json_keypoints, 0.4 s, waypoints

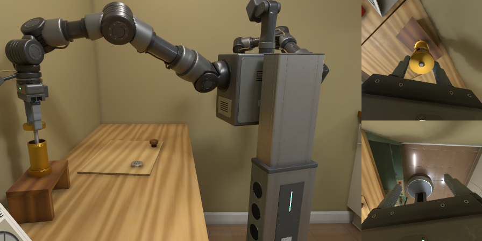R 607 -181 1081, 0 0 -100, 0 -100 0, 110. L -36 847 1088, 0 0 -100, 89 45 0, 60. Base. Camera -897 639 1283, 93 -28 -23, -28 -96 0
{"right": {"points": [606.8, -180.5, 1201.4, 606.7, -115.6, 1081.4, 606.7, -245.6, 1081.5]}, "left": {"points": [-35.9, 847.1, 1208.1, -0.5, 865.4, 1088.1, -71.6, 829.5, 1088.1]}, "base": [0.0, 0.0, 0.000]}

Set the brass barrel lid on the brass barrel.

{"right": {"points": [606.6, -180.6, 1201.5, 606.6, -115.6, 1081.5, 606.6, -245.6, 1081.5]}, "left": {"points": [-36.2, 846.7, 1171.8, -5.2, 862.7, 1051.8, -67.3, 831.3, 1051.7]}}
